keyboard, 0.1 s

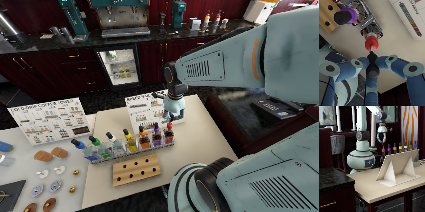R 61 447 297, 0 100 0, 80 0 60, 12, tips 0 -13 146, 13 7 146, -13 7 146. Base. Camera 1552, 0 77 63, 100 0 0

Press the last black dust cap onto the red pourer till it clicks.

> x12
